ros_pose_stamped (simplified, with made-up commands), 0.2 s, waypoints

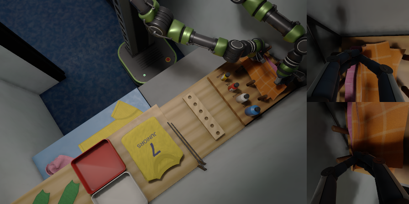R 652 269 406, 31 53 -79, 0 -83 -56, 0, tips 0 -11 142, 12 -1 146, -12 2 143. L 825 279 405, 43 19 -88, -5 -97 -23, 0, tips 0 7 142, 12 -4 145, -12 -4 144. Base. Camera 700 -405 1376, -16 10 -98, 57 82 0
right_pose: {position: {x: 0.6518, y: 0.2694, z: 0.4061}, orientation: {x: -0.945, y: 0.048, z: -0.151, w: 0.287}}
right_gripper: {position: 0.0000}
right_thumb: {thumb_x: 0.0000, thumb_y: -0.0109, thumb_z: 0.1424}
right_index: {index_x: 0.0115, index_y: -0.0010, index_z: 0.1456}
right_middle: {middle_x: -0.0115, middle_y: 0.0020, middle_z: 0.1432}
left_pose: {position: {x: 0.8246, y: 0.2791, z: 0.4050}, orientation: {x: -0.969, y: 0.049, z: -0.218, w: 0.109}}
left_gripper: {position: 0.0000}
left_thumb: {thumb_x: 0.0000, thumb_y: 0.0068, thumb_z: 0.1416}
left_index: {index_x: 0.0115, index_y: -0.0045, index_z: 0.1450}
left_middle: {middle_x: -0.0115, middle_y: -0.0043, middle_z: 0.1443}
base: {forward: 0.0000, left: 0.0000, turn_left: 0.000}

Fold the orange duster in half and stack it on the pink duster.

right_pose: {position: {x: 0.6516, y: 0.2755, z: 0.3999}, orientation: {x: -0.944, y: 0.048, z: -0.151, w: 0.288}}
right_thumb: {thumb_x: 0.0000, thumb_y: 0.0036, thumb_z: 0.1356}
right_index: {index_x: 0.0115, index_y: -0.0162, index_z: 0.1372}
right_middle: {middle_x: -0.0115, middle_y: -0.0060, middle_z: 0.1393}
left_pose: {position: {x: 0.8247, y: 0.2837, z: 0.4000}, orientation: {x: -0.968, y: 0.050, z: -0.218, w: 0.115}}
left_thumb: {thumb_x: 0.0000, thumb_y: -0.0054, thumb_z: 0.1355}
left_index: {index_x: 0.0115, index_y: 0.0071, index_z: 0.1394}
left_middle: {middle_x: -0.0115, middle_y: 0.0059, middle_z: 0.1391}
base: {forward: 0.0001, left: -0.0004, turn_left: 0.000}
